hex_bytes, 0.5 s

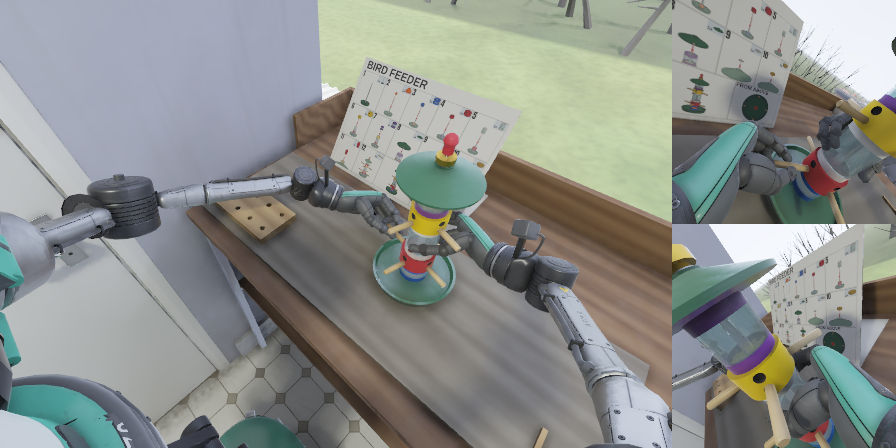R 146 463 386, -90 39 22, 23 0 97, 42, tips 16 16 124, 23 72 125, 7 75 124, -10 44 56, -22 42 51. L 115 522 446, 56 37 -74, -79 -6 -62, 0, tips 19 -40 124, 20 -60 126, 6 -44 74, -10 -40 66, -21 -39 60. Base. Camera 1538, -1 74 67, 100 1 0

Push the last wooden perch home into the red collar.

800800800800800800B678008008008008008008008008008008008008008008008017FF7E7800800800FFF81182F8068037D280D800800800800800800800800800800800800
